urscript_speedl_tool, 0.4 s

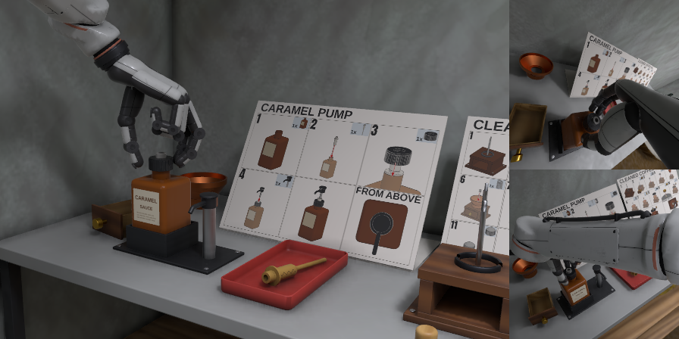R -176 219 1080, 0 100 -1, 95 0 31, 56, tips 22 29 177, 34 105 178, 9 106 178, -14 58 87, -31 56 78. Camera 400, 0 22 98, 100 -2 0

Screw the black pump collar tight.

speedl(in_tool([-0.004, -0.002, 0.000, 0.00, -0.01, -1.28]), a=5)
rq_move(152)
set_thumb([-0.003, -0.001, -0.001])
set_index([0.000, 0.000, 0.000])
set_middle([0.000, 0.000, 0.000])
set_ring([0.000, 0.005, 0.009])
set_little([0.000, 0.000, 0.009])
